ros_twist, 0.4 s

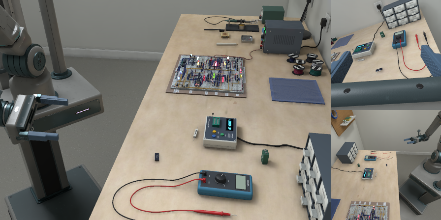R 434 -22 256, 55 82 -14, 77 -57 -29, 110. Camera 1233 -214 771, -70 47 -54, 57 82 -2

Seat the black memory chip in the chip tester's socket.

twist: {linear: {x: 0.028, y: 0.181, z: -0.121}, angular: {x: -0.63, y: -0.05, z: 0.58}}
gripper: {position: 0.110}
